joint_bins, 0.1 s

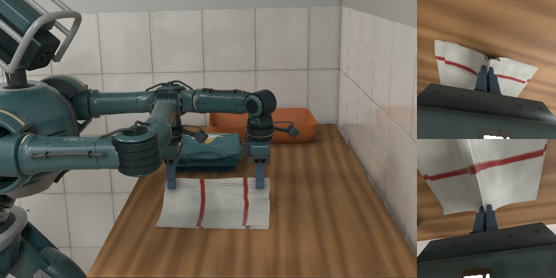R joints 92 8 -85 99 -87 92 -90, 376 55 63, -1 5 -100, 1 -100 -5, 3. L joints 92 3 -84 43 85 -98 -140, 599 59 62, -2 5 -100, 0 -100 -5, 4. Torso joints 258. Base. Camera 588 -1308 564, -8 96 -27, 100 7 -3

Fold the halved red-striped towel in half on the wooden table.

130 127 132 127 130 128 129 0 131 129 128 131 127 123 129 0 128 128 128 128
